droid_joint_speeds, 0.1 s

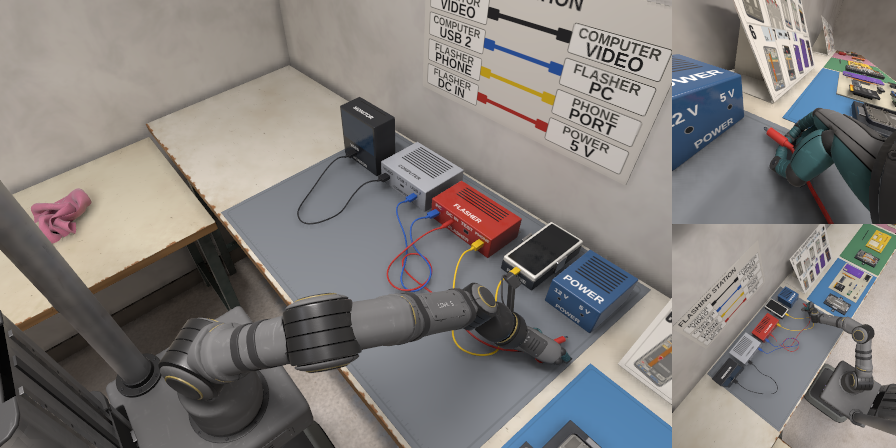R joints 56 51 41 91 -109 37 149, 594 -290 -4, 58 4 -81, 7 -100 1, 0, tips 16 33 88, 16 44 89, 5 37 54. Torso joints 491. Base. Camera 82 -457 796, 35 62 -70, 81 -58 -11

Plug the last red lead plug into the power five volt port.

[0.00, 0.00, 0.00, 0.00, 0.00, 0.00, 0.00, 1.00, -0.004, -0.041, 0.019, -0.007, 0.041, 0.012, 0.005, -0.005, 0.017, 0.000, 0.000, 0.000, 0.00]
